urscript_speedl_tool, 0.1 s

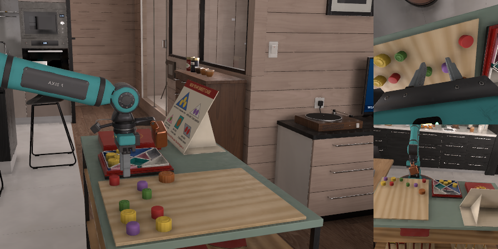R -184 421 1190, 0 100 1, -30 -1 95, 48. Camera 512, 0 23 97, 100 -1 0

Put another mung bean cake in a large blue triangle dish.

speedl(in_tool([0.036, -0.277, 0.005, 0.00, 0.00, 0.00]), a=5)
rq_move(144)
